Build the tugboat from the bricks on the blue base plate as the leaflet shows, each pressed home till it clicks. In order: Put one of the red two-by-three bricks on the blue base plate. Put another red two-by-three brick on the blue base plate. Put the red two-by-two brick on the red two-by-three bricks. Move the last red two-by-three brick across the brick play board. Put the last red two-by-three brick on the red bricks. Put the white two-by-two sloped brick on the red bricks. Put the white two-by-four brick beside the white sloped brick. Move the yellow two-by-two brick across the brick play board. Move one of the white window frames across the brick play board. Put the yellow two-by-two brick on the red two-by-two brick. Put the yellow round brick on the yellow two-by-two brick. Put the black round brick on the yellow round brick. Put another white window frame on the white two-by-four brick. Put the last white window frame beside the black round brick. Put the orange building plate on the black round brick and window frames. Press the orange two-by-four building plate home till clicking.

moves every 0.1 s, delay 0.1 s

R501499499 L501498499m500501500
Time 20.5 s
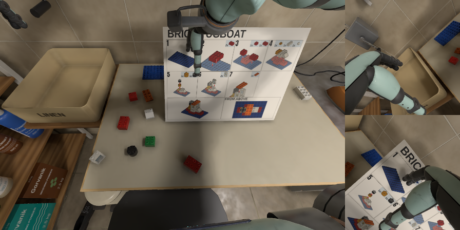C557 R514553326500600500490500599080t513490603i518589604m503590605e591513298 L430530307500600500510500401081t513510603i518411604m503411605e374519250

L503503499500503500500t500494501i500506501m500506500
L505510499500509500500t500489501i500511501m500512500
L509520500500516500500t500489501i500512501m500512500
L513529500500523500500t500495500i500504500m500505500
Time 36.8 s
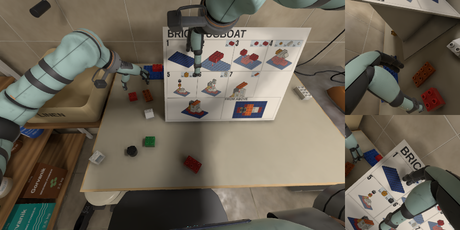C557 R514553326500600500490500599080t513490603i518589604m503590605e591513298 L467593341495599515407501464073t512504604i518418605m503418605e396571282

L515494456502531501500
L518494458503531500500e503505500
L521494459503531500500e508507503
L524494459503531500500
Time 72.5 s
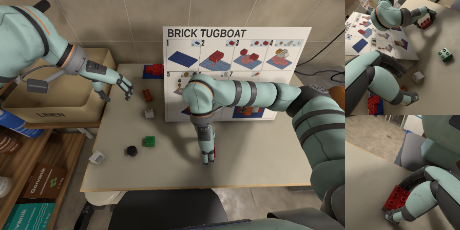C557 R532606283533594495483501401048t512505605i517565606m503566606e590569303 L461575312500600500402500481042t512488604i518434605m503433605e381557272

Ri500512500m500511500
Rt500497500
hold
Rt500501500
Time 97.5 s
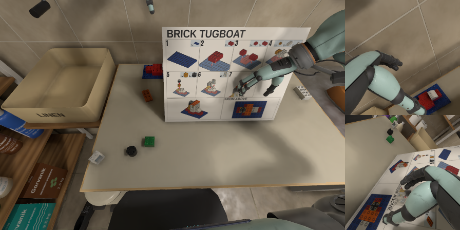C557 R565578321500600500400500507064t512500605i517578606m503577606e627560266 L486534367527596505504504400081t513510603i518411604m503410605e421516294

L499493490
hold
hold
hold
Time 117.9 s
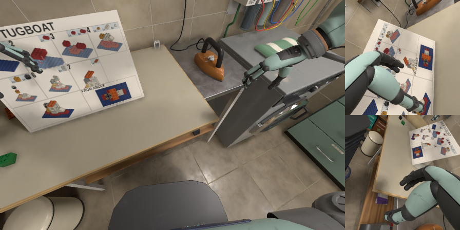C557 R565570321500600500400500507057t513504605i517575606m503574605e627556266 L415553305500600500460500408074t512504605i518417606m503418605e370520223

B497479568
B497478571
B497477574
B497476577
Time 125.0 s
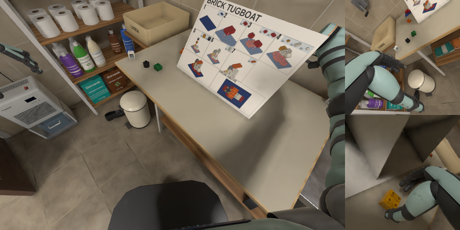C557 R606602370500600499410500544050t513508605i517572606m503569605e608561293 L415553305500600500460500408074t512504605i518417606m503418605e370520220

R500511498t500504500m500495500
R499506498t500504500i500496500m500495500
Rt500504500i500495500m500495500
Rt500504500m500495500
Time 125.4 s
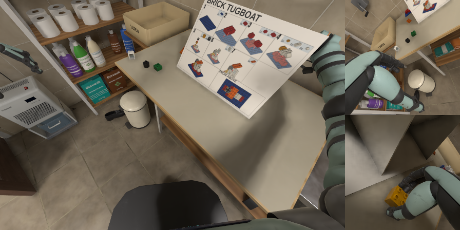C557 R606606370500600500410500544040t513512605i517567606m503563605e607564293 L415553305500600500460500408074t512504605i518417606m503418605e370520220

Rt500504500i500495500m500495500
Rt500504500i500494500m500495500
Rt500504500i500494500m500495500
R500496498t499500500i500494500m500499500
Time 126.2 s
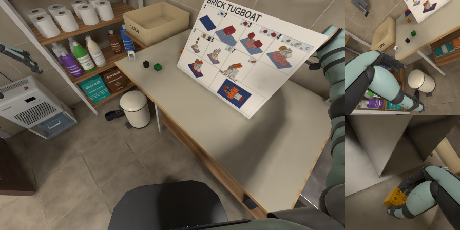C557 R608600368500600500410500544030t512514605i517556606m503557606e609562292 L415553305500600500460500408074t512504605i518417606m503418605e370520220

R525470460498492503500t502521495i500491497m500493498
R524475454497490504500i500490497
R520479451495489505500i500488496m500492497
R515482450494488506500e517490473
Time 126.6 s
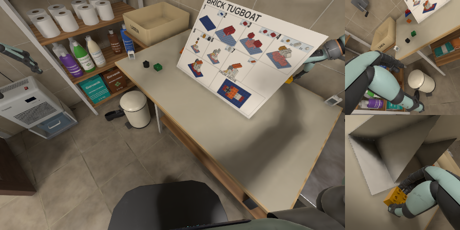C557 R618589351495600496405497532026t513518604i518557606m503557606e619556282 L415553305500600500460500408074t512504605i518417606m503418605e370520220

R504485448494488506500
R493487447494488505500
R482490448495488505500
R474493450495489504500
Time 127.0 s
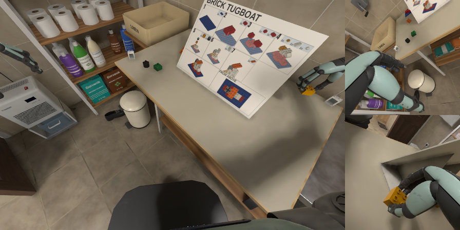C557 R618583329490599488402491515026t513517605i518556605m503556605e628551266 L415553305500600500460500408074t512504605i518417606m503418605e370520220

R467496454495489503500e510492466
R462498457497490503500e507499470 Le500500501
R458500461499491502500e506507474 Le500500500
R454502466500491500500e504514481
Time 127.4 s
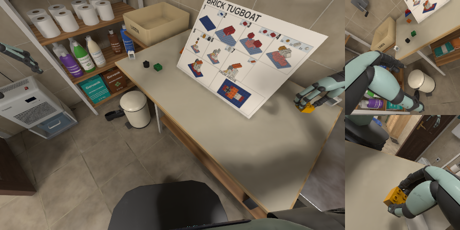C557 R603582310489598481401489500026t513517605i518556605m503556605e633547251 L415553305500600500460500408074t512504605i518417606m503418605e370519220

R451504473501491500500
R448507482503492499500
R447510494505493499500
R448512505506493499500e494516527
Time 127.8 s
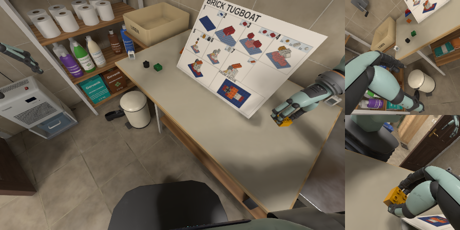C557 R582585301494598484401492487026t513517605i518556605m503556605e634553247 L415553306500600500460500408074t512504605i518417606m503418605e370520221

R450513515506494499500e490519537
R453514522507494499500e484522544
R454515526507494499500e478526547
R454515526507494499500e473526547
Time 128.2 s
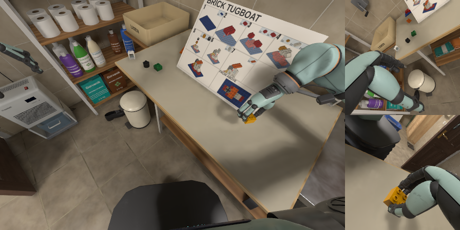C557 R561592308498600492403497477026t513517605i518556605m503556605e629560262 L415553306500600500460500408074t512504605i518417606m503418605e370520220

R452515522506496499500
R452515518505499500500
R461512510
R472508501502501500500
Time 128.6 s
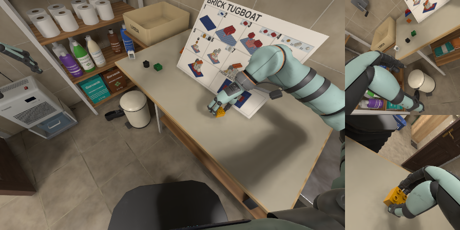C557 R541599318501600498404500472026t513517605i518556605m503556605e617570280 L415553305500600500460500408074t512504605i518417606m503418605e371519220

R485503498t503519496i499489497
hold
R500499499501500501500
hold
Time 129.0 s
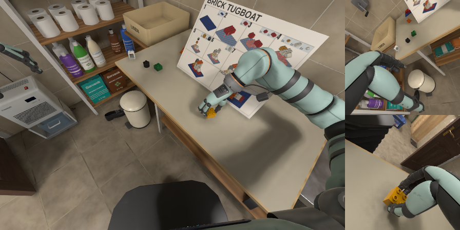C557 R535601318501600499404501473026t514517605i517556605m503556605e613574284 L415553305500600500460500408074t512504605i518417606m503418605e371519220

hold
R500502499500498500500
R499506499499496500500t500518496m501493498
R499507499499496500500
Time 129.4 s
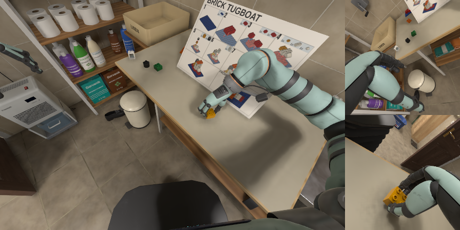C557 R535602318500600499404500471026t514517605i517557606m503556605e613574284 L415553305500600500460500408074t512504605i518417606m503418605e371519220

R499507499500496500500
R500507499500497500500
R500506499
R500503499
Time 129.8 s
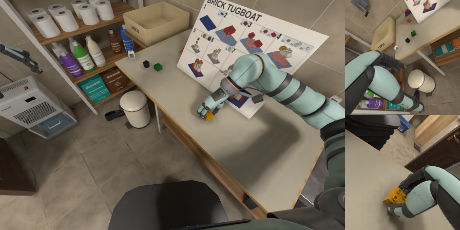C557 R535606318500600499406500466026t514517605i517556606m503556606e612575285 L415553305500600500460500408074t512504605i518417606m503418605e371519220

hold
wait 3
R501500500t499519495
hold
R501500499
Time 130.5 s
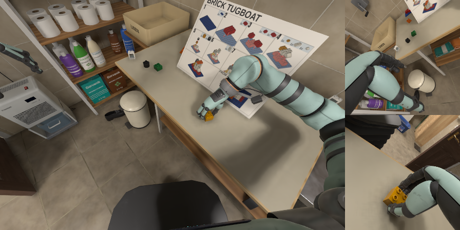C557 R535606318500600499406500466026t514517605i517556606m503556606e611576285 L415553305500600500460500408074t512504605i518417606m503418605e371519220

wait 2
Rt500509499i500494499m500496499
Rt499500500i500499500m500499500
Rt500499500i500501500m500501500
Rt500499500i500502500m500502500
Rt500499500i500502500m500502500
Rt500498500i500503500m500503500
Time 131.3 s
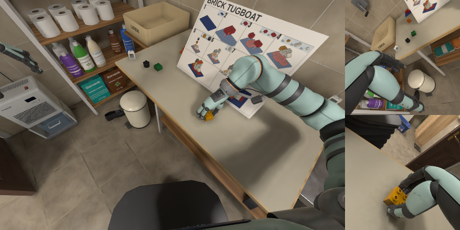C557 R535607318500600499406500466030t513515605i517559606m503558606e612576285 L415553305500600500460500408074t512504605i518417606m503418605e371519220

Rt500493499i500509499m500510499
Rt500492499i500510499m500511499
Rt500495500i500508500
Rt500499500m500504500
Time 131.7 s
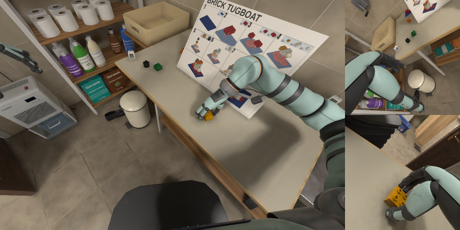C557 R535607318500600499406500466046t513509604i517567605m503567605e612576285 L415553305500600500460500408074t512504605i518417606m503418605e371519220

hold
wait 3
R501488499
R501478499
R500475499
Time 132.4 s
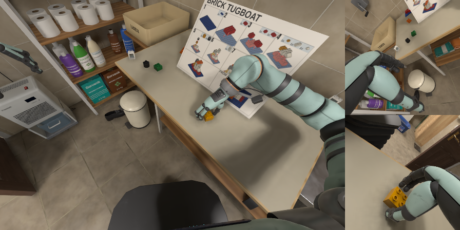C557 R535605318501600499406500466048t513509604i517570606m503570605e612575285 L415553305500600500460500408074t512504605i518417606m503418605e371519220

R500477499
R500486499
R501495499
hold
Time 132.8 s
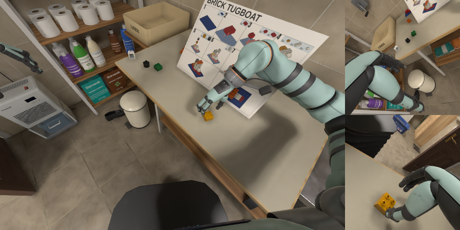C557 R535596318501600499406500466048t513509604i517570606m503570605e612571287 L415553305500600500460500408074t512504605i518417606m503418605e371519220

hold
hold
Rt500498500i500503500m500496499
Rt499492501i498509501m500485491
Rt500485500i497515499m501469473
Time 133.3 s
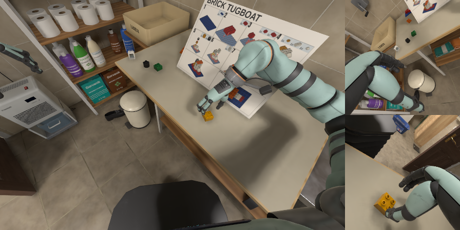C557 R535596318501600499406500466048t513509604i517570606m503569605e612571287 L415553305500600500460500408074t512504605i518417606m503418605e371519220

Rt500483498i496514498m502472466
Rt500488498i497510498m502484468
hold
Rm500499492
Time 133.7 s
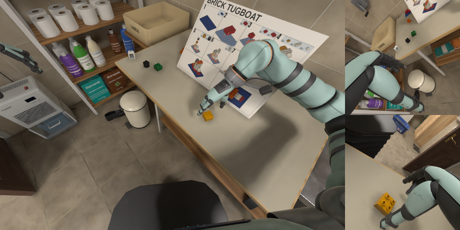C557 R535596318500600499406500466057t513492604i514587604m505537571e612571287 L415553305500600500460500408074t512504605i518417606m503418605e371519220

Rm500500497
Rt500503501
R503493498t500510501i499495501m500500499
R507484497t500511501i499489501
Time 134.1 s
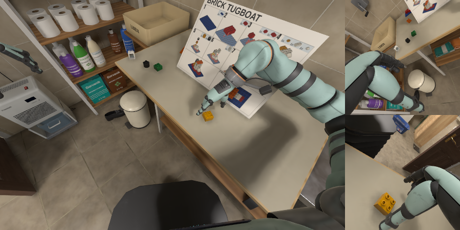C557 R535596318500600499406500466059t512491604i513588604m505537563e612571287 L415553305500600500460500408074t512504605i518417606m503418605e371519220

R515475492498501498500t500511500i500488501
R524469485495503495500t500504500i500494500
R530475476492507492500
R534488468490512490500t500506500i500494500e523485473
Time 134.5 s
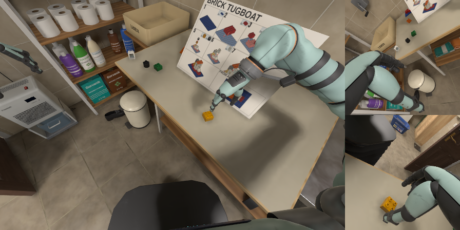C557 R543585313505600494405503469042t512502604i513577605m505537562e616564284 L415553305500600500460500408074t512504605i518417606m503418605e371519220

R534500464488518489500t500502500i500498500
R534507463487522489500t500506500i500494500
R536510468486524490500t500499500i500501500
R540512476484525491500
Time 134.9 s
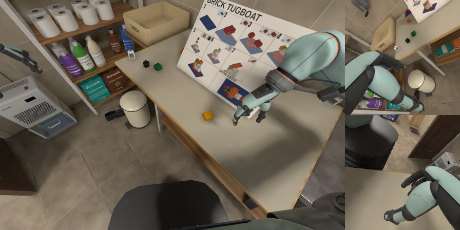C557 R558586297516595474401515496036t513506605i512572605m505537562e627557269 L415553305500600500460500408074t512504605i518417606m503418605e371519220

R546513487483525493500e513480459
R551513499483524494500e508486470
R552511509485523496500
R552510515488522497500
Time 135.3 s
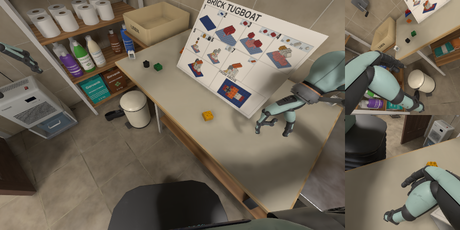C557 R578591294509584446407527527038t512504605i512574605m505537562e633549251 L415553306500600500460501408074t512504605i518417606m503418605e370520221

R551510519492522497500
R549508522496521497500
R548507524500520496500
R546506526505519494500
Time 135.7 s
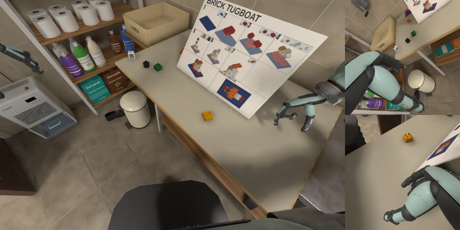C557 R600595303491578438421533552038t512504605i512574605m505537562e633547248 L415553306500600500460500408074t512504605i518417606m503418605e370520220

R545505527509517491500
R544505527512516488500e500504498
R543504527515516485500e501507496
R543502526518514482500e502507492
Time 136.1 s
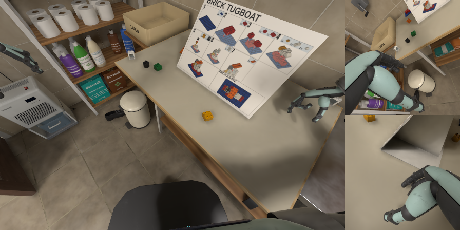C557 R619598315488587453443533575038t512504605i512574605m505537562e633548248 L415553305500600500460500408074t512504605i518417606m503418605e370519220

R543501524520512480500
R542501523520510478500
R542499522521505479500
R543496521521497481500
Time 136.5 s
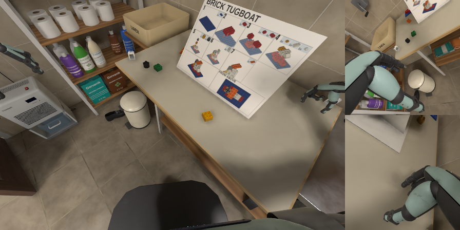C557 R638599328509598480464522591039t512504605i512574605m505537562e634551245 L415553306500600500460500408074t512504605i518417606m503418605e370520221

R545491517519492483500
R546485512517490484500
R543481503516490486500
R538479494514490488500
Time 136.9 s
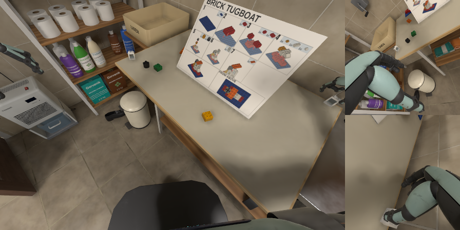C557 R658595335533594510457506590039t512504605i512574605m505537562e634555243 L415553306500600500460500408074t512504605i518417606m503418605e370520220

R522489491510493492500
R501506495505497496500
R492511499
hold
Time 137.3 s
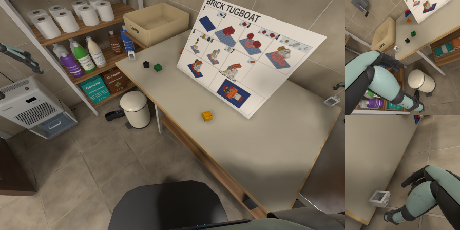C557 R665592334540589524450500586039t512504605i512574605m505537562e634560238 L415553306500600500460500408074t512504605i518417606m503418605e370520221

hold
hold
hold
hold
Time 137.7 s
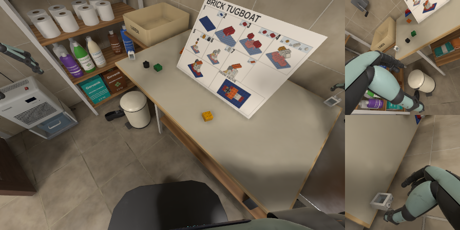C557 R664594334540589524450500586039t512504605i512574605m505537562e634560238 L415553306500600500460500408074t512504605i518417606m503418605e370520221

hold
R499498499
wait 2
R501503500t500502500i500496500
R504509502t500504500i500495500
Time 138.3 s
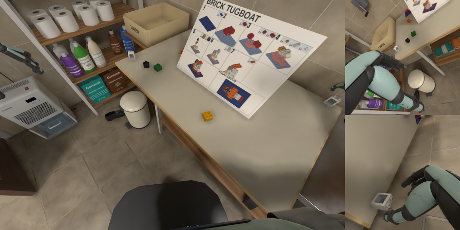C557 R664594334540589524450500586039t512504605i512574605m505537562e634560238 L415553306500600500460500408074t512504605i518417606m503418605e370520221

R505513503i500495500
R506513503t500504500i500495500
R506511502t500503500i500495500
R504509502t500503500i500495500
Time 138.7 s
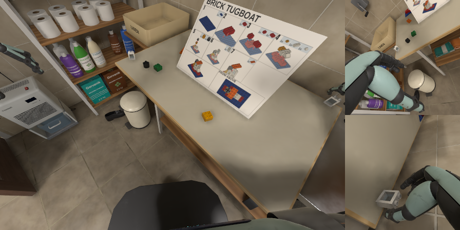C557 R667600336540589523450500586032t513508605i513569605m505537562e633563240 L415553306500600500460500408074t512504605i518417606m503418605e370520221

R502505501t500504500i500495500
R500500499t500504500i500495500
Rt500504500i500495500
Rt500504500i500495500
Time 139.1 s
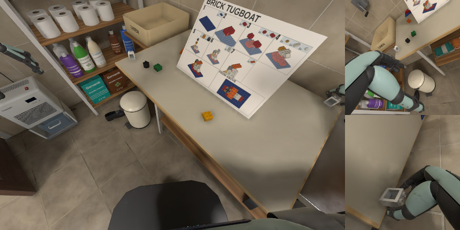C557 R668603336540589524450500586024t513512605i513562605m505537562e633565242 L415553306500600500460500408074t512504605i518417606m503418605e370520221

Rt500504500i500495500
Rt500505500i500495500
Rt500505500i500495500
R499497499t500503499i500496499 L499498499
R500492499501500499500t501509498i502490497m500500498e501491499 L499492498e500496500
